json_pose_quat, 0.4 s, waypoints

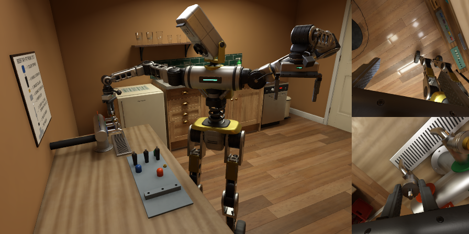R 118 -673 203, 0 0 -100, 96 27 0, 31. L 331 374 422, 0 0 -100, 0 -100 0, 110. Base. Camera 1198 307 641, -85 -40 -34, -41 91 -5
{"right": {"position": [0.118, -0.673, 0.203], "rotation": [0.001, -0.606, -0.796, 0.000], "gripper": 0.031}, "left": {"position": [0.331, 0.374, 0.422], "rotation": [0.001, 1.000, 0.000, 0.000], "gripper": 0.110}, "base": [0.000, 0.000, 0.000]}

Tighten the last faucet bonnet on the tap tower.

{"right": {"position": [0.117, -0.674, 0.203], "rotation": [0.001, -0.905, -0.425, 0.000], "gripper": 0.000}, "left": {"position": [0.331, 0.374, 0.423], "rotation": [0.000, 1.000, 0.000, 0.000]}}
